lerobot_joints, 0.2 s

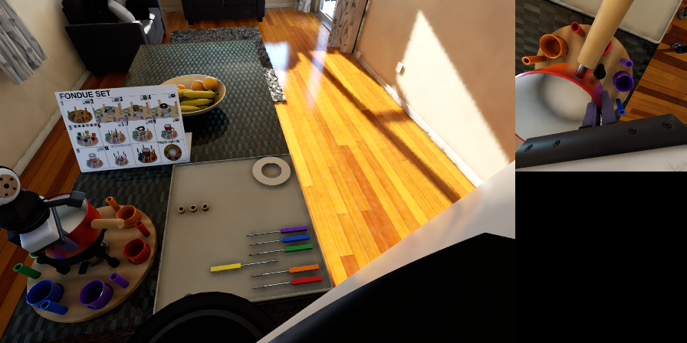R joints -85 89 87 111 90 92 54, 647 224 917, 1 -1 -100, -99 -17 -1, 5. Torso joints 647. Base. Camera 238 -38 1435, 57 -33 -76, -50 -87 0
{"j1.pos": -84.7, "j2.pos": 89.0, "j3.pos": 87.3, "j4.pos": 111.4, "j5.pos": 89.8, "j6.pos": 92.3, "j7.pos": 53.6, "grip.pos": 4, "t1.pos": 647.0, "forward.pos": 0.0, "left.pos": 0.0, "turn_left.pos": 0.0}

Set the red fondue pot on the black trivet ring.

{"j1.pos": -85.9, "j2.pos": 88.3, "j3.pos": 88.5, "j4.pos": 111.5, "j5.pos": 91.3, "j6.pos": 91.2, "j7.pos": 54.7, "grip.pos": 0, "t1.pos": 647.2, "forward.pos": 0.1, "left.pos": 0.1, "turn_left.pos": 0.0}
